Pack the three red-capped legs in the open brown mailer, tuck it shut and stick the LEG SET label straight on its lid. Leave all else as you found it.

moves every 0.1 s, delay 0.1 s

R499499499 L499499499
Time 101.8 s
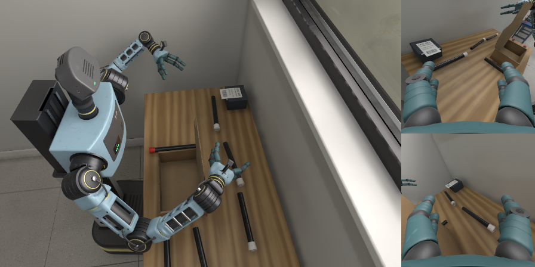C553 R526710380539532587584527453112t519434631i519566631m481566631r481434631e447741318 L462724519566540436438480424112t519566631i519434631m481434631r481566631e373731508

R499497499 L499496499
R499490499e500491500 L499489499e500491500
R499481499e500482500 L499480499e500482500
R499472499e501474500 L499472499e500474501
R498469499e501471500 L499469499e501472501
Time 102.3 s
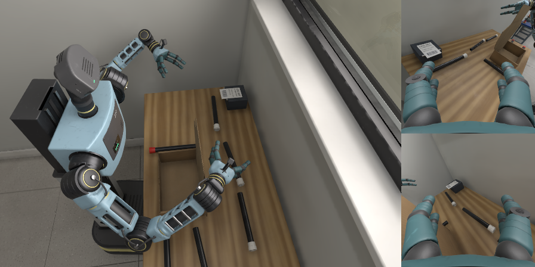C553 R526705380539532586584527453112t519434631i519566631m481566631r481434631e447736318 L462719519566539436438480424112t519566631i519434631m481434631r481566631e373727508

R499471499e500472500 L499471499e500472500
R499478499e498476500 L499478499e500476499
hold
hold
hold
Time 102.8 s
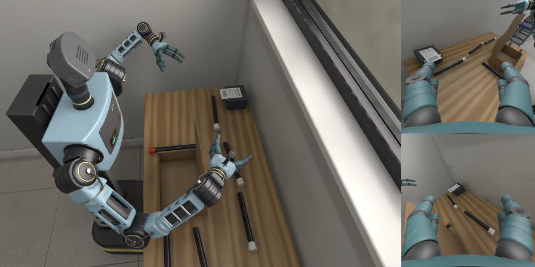C553 R526698380539532586584527453112t519434631i519566631m481566631r481434631e447728318 L462712519566540436438480424112t519566631i519434631m481434631r481566631e373719508

hold
R501500486494497499500t500504500i500496500m500496500r500504500
R503502472487495498500t500512500i500488500m500488500r500512500
R505503459481492497500t500512500 L499499499
R505503452478491497500t500511500i500489500m500489500r500511500
R503503448477490496500t500511500i500490500m500490500r500510500
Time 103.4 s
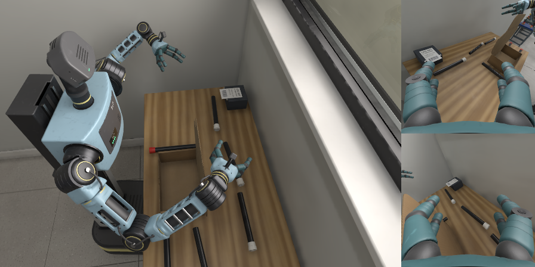C553 R527698373535541584586521454096t519445631i519556632m481556632r481444632e449724314 L462711519566539436438480424112t519566631i519434631m481434631r481566631e373719508

R501503447476490496500t500511500i500489500m500489500r500511500e509470479
R497504447475490496500t500511500i500490500m500490500r500511500e506472480
R493504448475490497500t500509500i500490500m500490500r500510500e503473480
R488504450475490497500t500504500i500491500m500491500r500504500e496471473
R484504451475490497500t500503500i500496500m500496500r500504500e489467467
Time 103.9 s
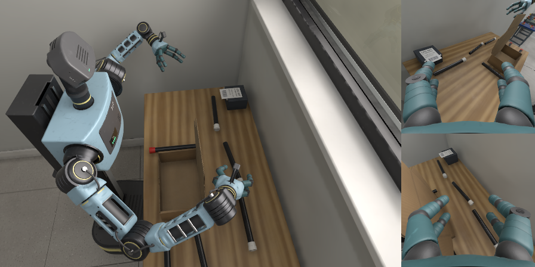C553 R527701351527566570593500464063t519462631i519541632m481541632r481459632e452710303 L463711519566539436438480424112t519566631i519434631m481434631r481566631e373719508

R479504453475491497500t500500499i500500499m500500499r500500499e483468465
R476504456476491496500t500507499i500492499m500492499r500510499e478472467
R475504464476494496500t500501500i500498500m500498500r500503500e478475471
R477503472476496495500t500507499i500489499m500489499r500510499e479480476
R481502480475500494500t500498500i500502500m500502500r500499500
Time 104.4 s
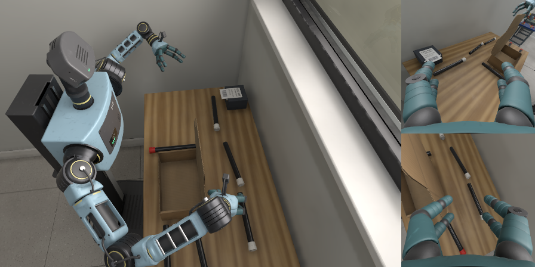C553 R520703333525585547596484478053t519466631i519534631m481534631r481465631e444699291 L462711519566540436438480424112t519566631i519434631m481434631r481566631e373719508

R484502486475503493500
R484502488476503493500
R481502486477501494500
R471504480479496496500i500501500m500501500
R461506473481490499500r500499500
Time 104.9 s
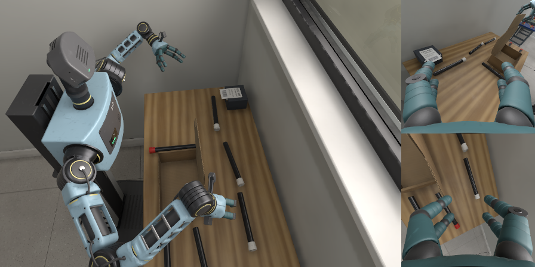C553 R514704327534592520594470483055t519464631i519536631m481536631r481465631e439696286 L463711519566540436438480424112t519566631i519434631m481434631r481566631e373719508

R452507469484485503500
R449507468487483506500
R456506474490485507500
R467505482494488507500
R480503490497493505500
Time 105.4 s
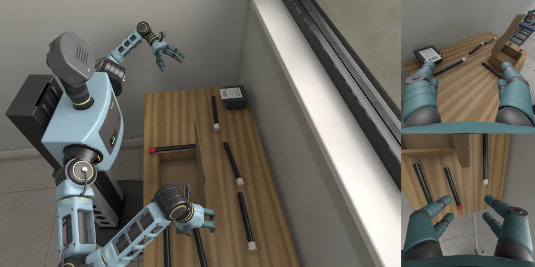C553 R496707315530595504595470508056t519464631i519536631m481536631r481464631e419685276 L462711519566539436438480424112t519566631i519434631m481434631r481566631e373719508

hold
hold
hold
hold
hold
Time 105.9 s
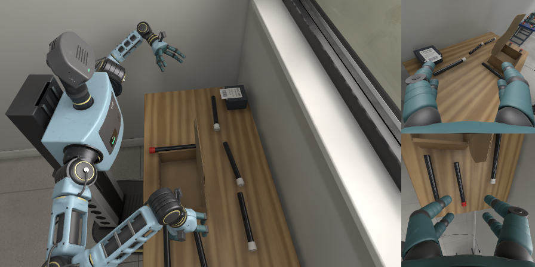C553 R493708313526597504596474512056t519464631i519536631m481536631r481464631e416683276 L462711519566540436438480424112t519566631i519434631m481434631r481566631e373719508

hold
R499499499
R498499499
hold
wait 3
B497498501
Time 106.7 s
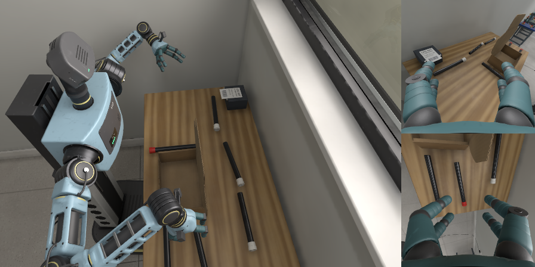C553 R492708313526596504596474512056t519464631i519536631m481536631r481464631e416682276 L462711519566540436438480424112t519566631i519434631m481434631r481566631e373719508

B490492504
B479484509
B469475514
B461468518
B455463520
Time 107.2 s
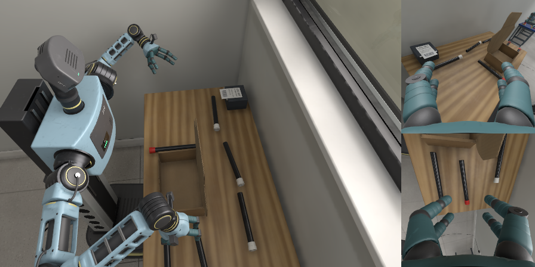C553 R486708309526597504595474515056t519464631i519536631m481536631r481464631e410682270 L449712514568539438441480422112t519566631i519434631m481434631r481566631e362719501

R499501498500500500500 B452461521
B452461521
B454463520
B459468518
B467474515
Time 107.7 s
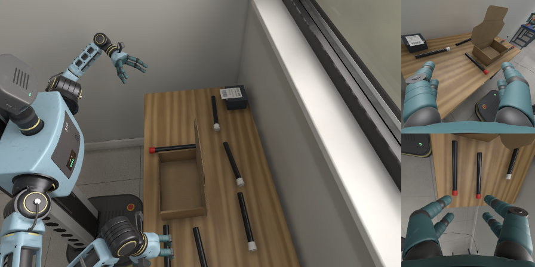C553 R466708294525596507594474523056t519464631i519536631m481536631r481464631e394682249 L412711495573539444447480417112t519566631i519434631m481434631r481566631e325719475

B477481511
B487490506
hold
hold
hold
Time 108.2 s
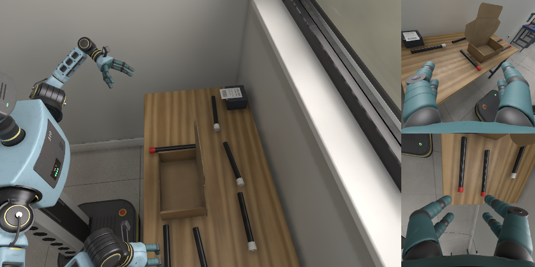C553 R461708290525596507593474525056t519464631i519536631m481536631r481464631e391683244 L404711491574540446449480416112t519566631i519434631m481434631r481566631e317719468

hold
hold
R500517506497502500500 L514507493495500501500t500494500i500506500m500506500r500494500
R504535515495504501500 L532516490490501503500t500488500i500512500m500512500r500488500
R507552523494506503500 L550524486486502505500t500488500i500512500m500512500r500488500
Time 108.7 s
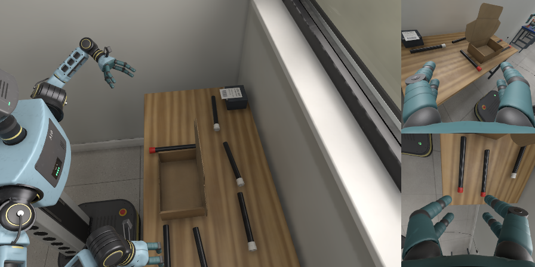C553 R462710291525597505594474524056t519464631i519536631m481536631r481464631e392683244 L406712491574538445449478417109t519562631i519437631m481437631r481563631e318719469

R508560527495506504500 L559527484484502507500t500489500i500511500m500511500r500489500
R506564526498505503500 L563527482485502509500t500489500i500511500m500511500r500489500
R503567524500504501500 L563526480487501510500t500489500i500511500m500511500r500489500e536490527
R499569520503504499500 L562526477490501512500t500489500i500511500m500511500r500489500
R497569517504504497500 L561527475494501513500t500495500i500511500m500511500r500489500
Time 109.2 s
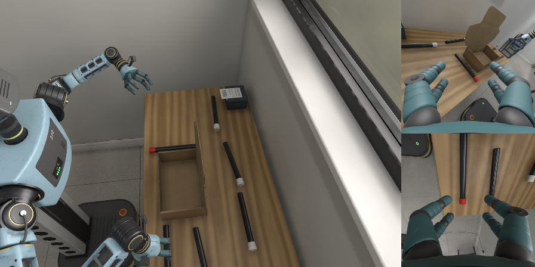C553 R465737302522598499596479518056t519464631i519536631m481536631r481464631e399697249 L432723483567533434450454426070t519542631i519456631m481456631r481544631e332717479

R496568515504503496500 L560528471498500515500t500496500i500504500m500504500r500496500
R496564512504502496500 L558528469502499517500t500496500i500504500m500504500r500496500
R496551509 L552529467506497518500t500496499i500506499m500506499r500495499
R496537506503501498500 L544528467509495519500t500488498i500519497m500519497r500481497
R497521503 L533524471513492517500t500495499i500506499m500506499r500494499
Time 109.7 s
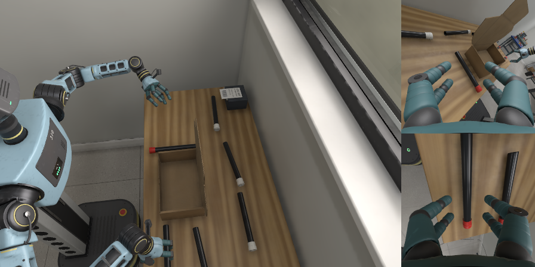C553 R464759307525597502596475514056t519464631i519536631m481536631r481464631e397703250 L453734473559546433460445427055t519536631i519465631m481465631r481536631e346710488

R498510501 L523518476516490514500t500502500i500496500m500496500r500503500
L514513481519488510500t500506501
L509510484519487508500i500494501m500494501r500506501
L507511482519487507500
L507513478517487507500
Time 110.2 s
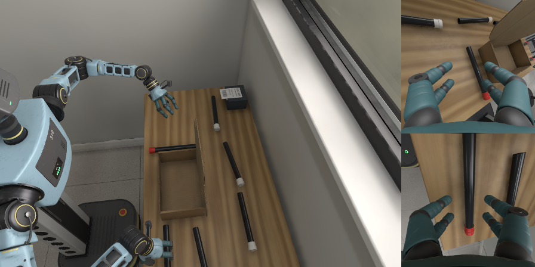C553 R463763307526597504596474513056t519464631i519536631m481536631r481464631e396704250 L462742464556571457482459411055t519536631i519464631m481464631r481535631e355698493

L508520470515490510500
L509526461512492513500
L507529456510494516500
L504529455509494519500
L500526457509495521500
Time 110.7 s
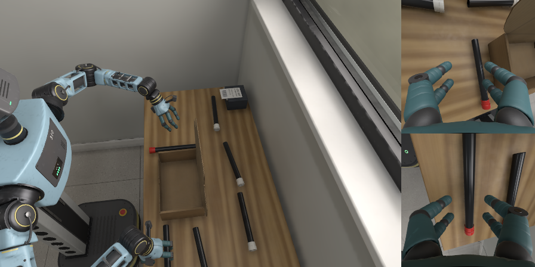C553 R463763307526597504596474513056t519464631i519536631m481536631r481464631e396704250 L465753450545586475499472404056t519536631i519464631m481464631r481536631e368710487

L496523462508495522500
L494519467508496522500
L493516473507496521500
L494512479506497518500
L495508486504498513500
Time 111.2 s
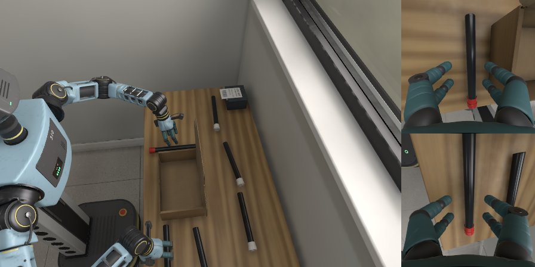C553 R463763307526597504596474513056t519464631i519536631m481536631r481464631e396704250 L464761438521597485510482402056t519536631i519464631m481464631r481536631e381717479

L497504492
hold
L499500499501500501500
hold
hold
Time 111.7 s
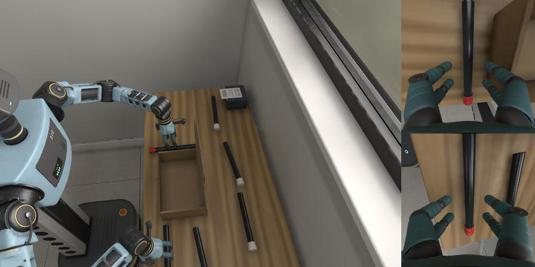C553 R463763307526597504596474513056t519464631i519536631m481536631r481464631e396704250 L463763435512598488513486402056t519536631i519464631m481464631r481536631e387718475

hold
hold
hold
R499499501 L498499500
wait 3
R502510500t500506500i500494500m500494500r500506500 L500510499t500494500i500506500m500506500r500494500
R505520500t500512500i500488500m500488500r500512500 L502521497t500488500i500512500m500512500r500488500
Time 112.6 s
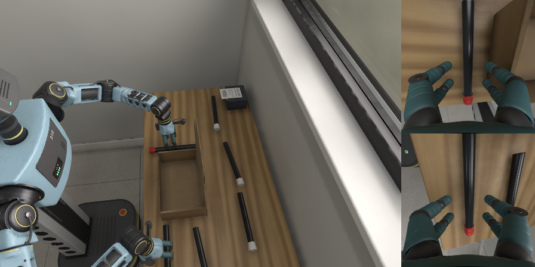C553 R463763307526597504596474513056t519464631i519536631m481536631r481464631e396704250 L463762435512599488513487402056t519536631i519464631m481464631r481536631e387718475

R508528501t500512500i500488500m500488500r500512500 L503529495t500488500i500512500m500512500r500488500
R508528501t500512500i500488500m500488500r500512500 L504529495t500488500i500512500m500512500r500488500
R506523501t500502500i500497500m500497500r500503500 L503523496t500499499i500503499m500503499r500497499
R503515500t500504499i500493498m500493498r500507498 L501516497t500494499i500509498m500509498r500491498
R501509500t500504500i500495500m500495500r500505500 L500509499t500495500i500505500m500505500r500495500
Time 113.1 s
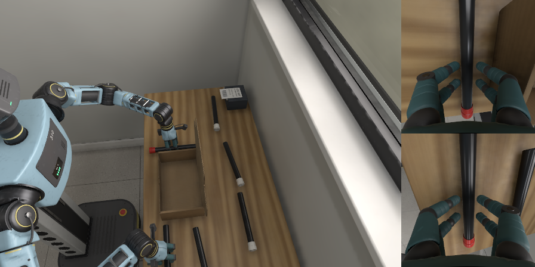C553 R466773308525597504596474513028t519478631i519522631m481522631r481478631e397710253 L464772434512599488513487402028t519522631i519478631m481478631r481522631e387721471

R500505500 L499505499t500496501
Rt500501501i500499501m500501501r500501501 L499503500t500501500i500501500m500501500r500499500
Rt500503499i500493498m500493498r500506498 Lt500496498i500508497m500509497r500491497
Rt500508496i500485494m500485494r500513494 Lt500491496i500515494m500516494r500484494
Rt500511495i500481492m500480492r500518492 Lt500489496i500517493m500518493r500481492
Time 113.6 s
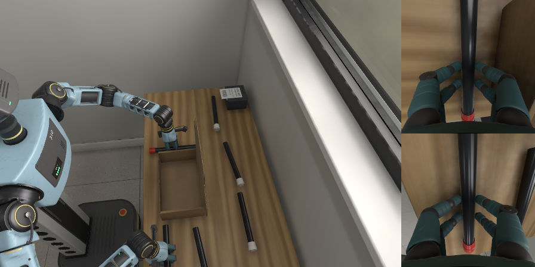C553 R467774308526597504596474513021t519482631i519519631m481519631r481482631e397710254 L464774433513599488513487402019t519518630i519482630m481482631r481519631e387722471

Rr500517493
Rm500482493
L499496500t500491497
L499490500
L499480500
R499501500 L497471501500501499500e502490508
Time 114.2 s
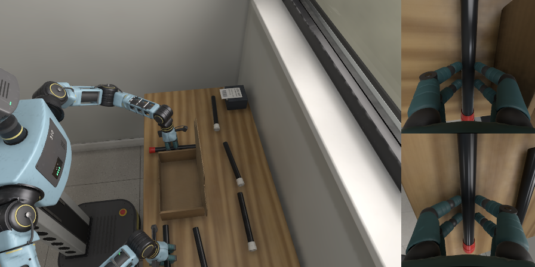C553 R467774308526597504596474513019t519483630i519518630m481518630r481483630e397710254 L464773433512599488513487402018t519517630i519483630m481482630r481518630e387722471

L493468503502504496500
L488471507505507492500
L481476508507511489500
L476480508508514486500
R499497500 L474479504509517485500
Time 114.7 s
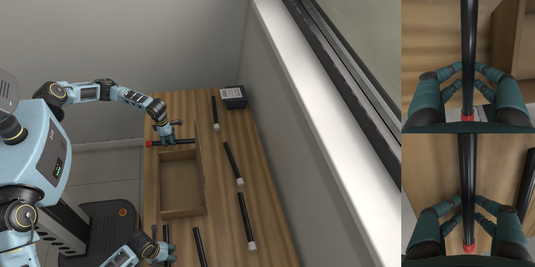C553 R467774308526597504596474513019t519483630i519518630m481518630r481483630e397710254 L460761436522597493502492400018t519517630i519483630m481482630r481518630e382717479

R499491500 L474478499509519486500
R500480500 L477476489509520487500
R500467500500500499500 L481475481509521489500
R502455500500500496500 L485475474508523490500
R504446503500500493500 L488477469508524492500
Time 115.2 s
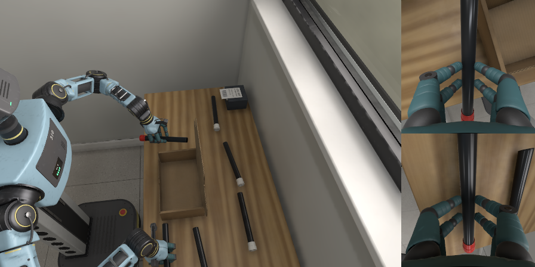C553 R467768308526596504595473513019t519483630i519518630m481518630r481483630e397708253 L452753433537593497477506403018t519517630i519483630m481482630r481518630e375712484

R507441512501500490500 L490480464507524493500
R508440524502500489500 L492483461507524495500
R508447539504499490500 L492485460507525496500
R508455552505499492500 L492488459507525497500
R507466562507498494500e535527535 L490491459507525498500e525505483
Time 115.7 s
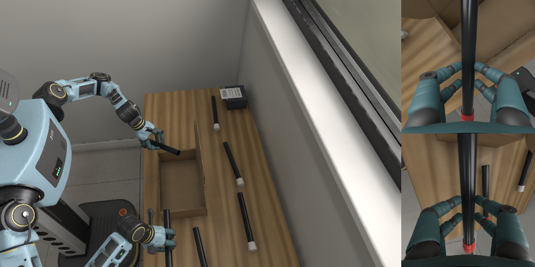C553 R470746316538592507591461513019t519483630i519518630m481518630r481483630e400704252 L449746418543590493448518417018t519517630i519483630m481482630r481518630e379713482

R506475569507498496500 L489494458507525499500e526505481
R505485573507497497500 L487497458508525500500e527505479
R505491575506497499500 L485499458509525501500
R505497575 L484502459509525500500
R506502575503498501500 L482504460510524500500
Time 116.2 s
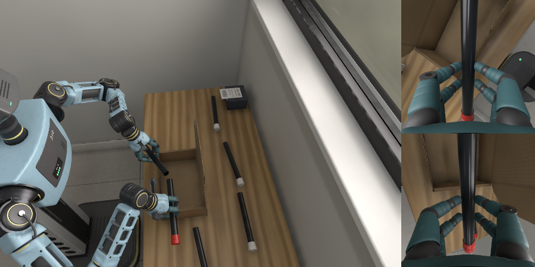C553 R473738343541590515589457511019t519483630i519518630m481518630r481483630e415714269 L445744401540591489424527441018t519517630i519483630m481482630r481518630e390716474

R507509575501499501500e530510565 L481506461511524499500
R508514574498500502500e529501566 L479508462512523499500
R511520570495502502500e527493566 L478510465513522499500
R512524564492503502500e525484564 L478510468513519498500
R512523550492503502500e520481553 L482509475510515498500
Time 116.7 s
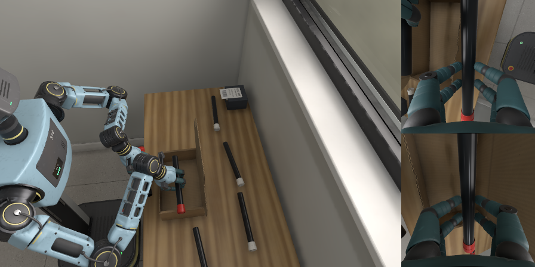C553 R476743372538591513591460512019t519483630i519518630m481518630r481483630e427717294 L438747386538592492410534473018t519517630i519483630m481482630r481518630e400718463

R510519534493503501500e513484540 L487506482507511498500
R506512518 L492503490
R503506508498501500500t500509497m500482492 L495501495502503500500
hold
R500501500
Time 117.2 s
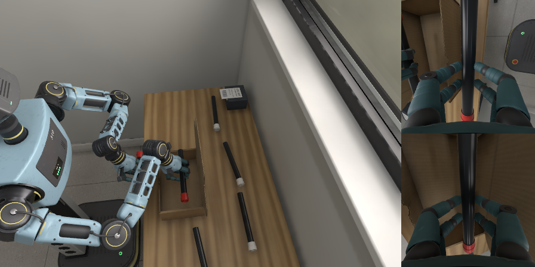C553 R479749384537593505592462512019t519483630i519518630m481518630r481483630e432711310 L434749381538592495408538487018t519517630i519483630m481482630r481518630e404719456

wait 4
R499500499
hold
hold
R504510498
R508522498501500500500
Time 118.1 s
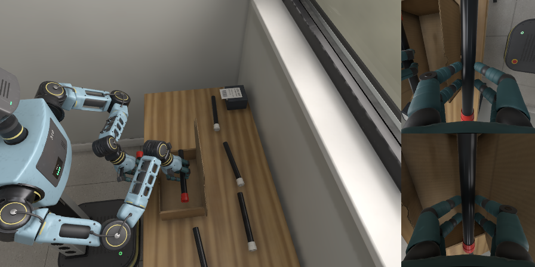C553 R479749384537593505592462512019t519482630i519518630m481518630r481483630e432711310 L434749381538592495408537487018t519517630i519483630m481482630r481518630e404719456

R513534499
R516540500
R517542501501500500500
R516541501
R513535502
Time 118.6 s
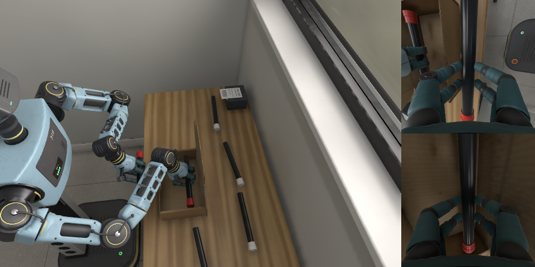C553 R486765384537593506592463512019t519482630i519518630m481518630r481483630e430714312 L434749381538592495408537487018t519517630i519483630m481482630r481518630e404719456

R510528501
R507518501
R504511500
hold
hold
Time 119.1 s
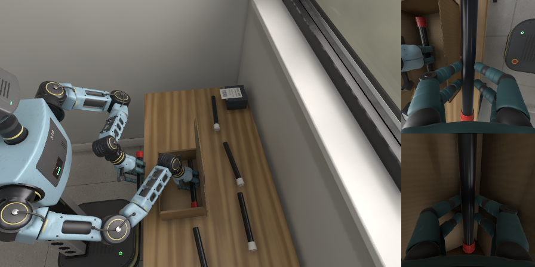C553 R489773384537593506592463512019t519482630i519518630m481518630r481483630e430716315 L434749381538592495408537487018t519517630i519483630m481482630r481518630e404719456

hold
R499500500
hold
Lt500492498m500518492
Rt500507498i500486495m500486495r500513496
Rt500502500i500495499m500495499r500504499
R499497500t500499500i500501500m500501500r500499500
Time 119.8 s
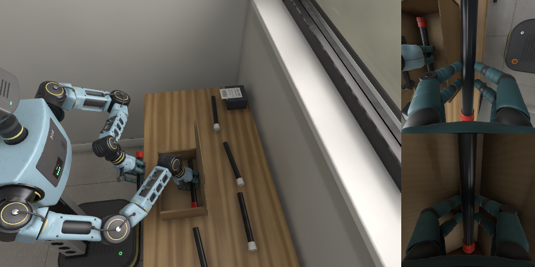C553 R489773384537593506592462512019t519482630i519518630m481518630r481482630e429716315 L434749381538592495408537487018t519517630i519483630m481483630r481518630e404719456

R498491499t500497500i500503500m500503500r500497500e500501499
R496482499t500496500i500505500m500505500r500496500e501499497
R494468498t500483500i500518500m500517500r500484500e504495494
R492455498t500485500i500516500m500515500e506490491
R490446494501499499500i500511500m500511500
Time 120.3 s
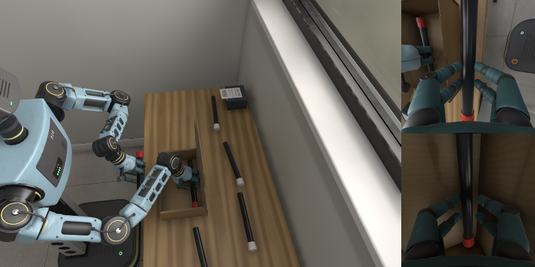C553 R488767384537593507592462512042t519470631i519529631m481528631r481472631e430715313 L434749381538592495408537487018t519517630i519483630m481483630r481518630e404719456

R489444488503498499500t500497500
R488449473505497497500 L500499499
R489457458507496496500 L502498499
R490468443506496495500e487500435 L511494501497502499500
R492478434505496494500 L522490502494503499500
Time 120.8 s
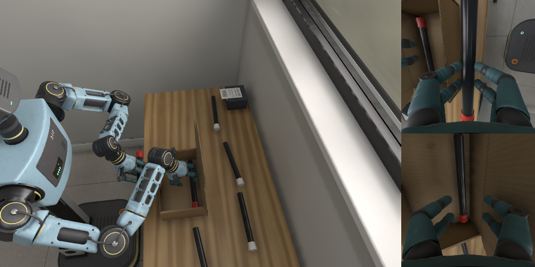C553 R484749378539591512590459512055t519464631i519535631m481535631r481465631e432712302 L434749381538592495408537487018t519517630i519483630m481483630r481518630e404719456

R495487429502497494500 L538486505492503498500
R497494428499498495500 L552484508492503498500
R501501428495498496500 L562487510494502497500e505485508
R504507428493499498500 L567492510497501496500e510485500
R508513429492500500500 L569501509502499497500e515486490
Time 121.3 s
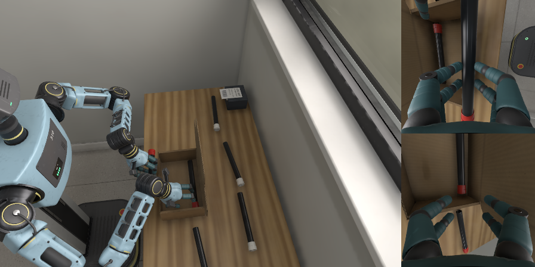C553 R484743351546587517586452515055t519464631i519535631m481535631r481464631e423710276 L449745382539591485408538487018t519517630i519483630m481483630r481518630e404716460

R511518431492500503500 L567508508505498499500
R515525434492499506500 L558513506507497501500
R519530438493499509500 L546514504508497502500
R521534445495498512500 L530511503506497502500
R521535453497498514500 L516506502
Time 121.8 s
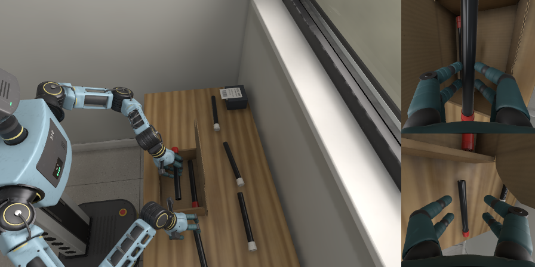C553 R489751324542591508588458521055t519464631i519535631m481535631r481464631e415705263 L474748386539591491408538488018t519517630i519483630m481483630r481518630e411711454

R518529466498498513500
R513521478499498510500 L501501501501500500500
R507511489500498506500
R503505495500499503500
hold
